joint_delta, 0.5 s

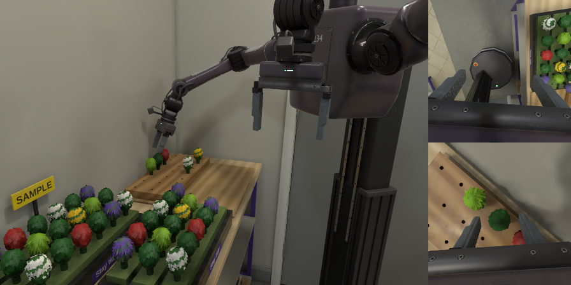R joints 65 77 -92 70 -42 11 73, 509 -555 146, 37 9 -92, 24 -97 0, 62. L joints 158 62 -135 137 -83 31 -159, 332 258 417, 0 0 -100, 72 -70 0, 110. Torso joints 834. Base. Camera 616 760 546, -26 -93 -28, -96 26 2

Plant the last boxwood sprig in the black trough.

R477445436437585526522500 L500500500501500500500500 B500500500
